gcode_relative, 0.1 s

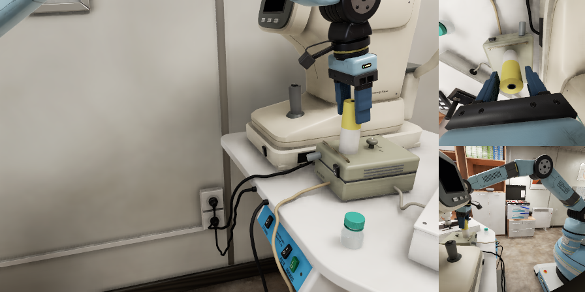R 1041 51 177, 17 0 -98, 0 100 0, 55. Camera 635 -515 393, 18 90 -40, 98 -22 -5

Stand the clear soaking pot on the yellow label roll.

G91 G1 X-0.5 Y-0.4 Z11.0 A0.0 B0.0 C0.0 S66.4
